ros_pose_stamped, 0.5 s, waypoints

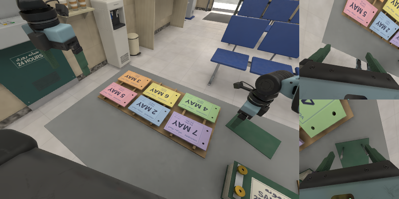R 600 -263 42, 1 -1 -100, 85 -52 1, 95. L 432 367 285, 0 0 -100, 0 -100 0, 110. Base. Head 18 48. Camera 189 24 506, 64 20 -74, 31 -95 0
right_pose: {position: {x: 0.6000, y: -0.2629, z: 0.0424}, orientation: {x: 0.872, y: 0.490, z: 0.001, w: 0.007}}
right_gripper: {position: 0.0953}
left_pose: {position: {x: 0.4317, y: 0.3674, z: 0.2846}, orientation: {x: 1.000, y: 0.000, z: 0.001, w: 0.000}}
left_gripper: {position: 0.1100}
base: {forward: 0.0000, left: 0.0000, turn_left: 0.000}
head: {pan: 0.311, tilt: 0.839}

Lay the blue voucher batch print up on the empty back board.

right_pose: {position: {x: 0.6002, y: -0.2639, z: 0.0591}, orientation: {x: 0.872, y: 0.490, z: 0.001, w: 0.006}}
right_gripper: {position: 0.0960}
left_pose: {position: {x: 0.4320, y: 0.3668, z: 0.2847}, orientation: {x: 1.000, y: 0.000, z: 0.001, w: 0.000}}
base: {forward: 0.0000, left: -0.0001, turn_left: 0.000}
